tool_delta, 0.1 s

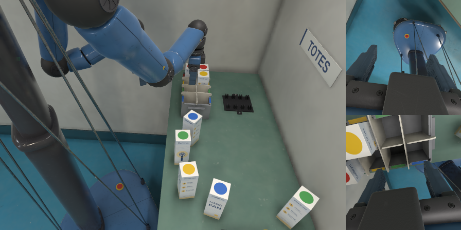R 107 611 875, 0 100 0, -6 0 -100, 74. L -138 608 864, 0 100 0, 44 0 -90, 94. Base. Camera 806, 2 70 71, 100 -3 0

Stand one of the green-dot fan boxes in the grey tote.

R500503499500500500500 L499503499500500500500 B500500500
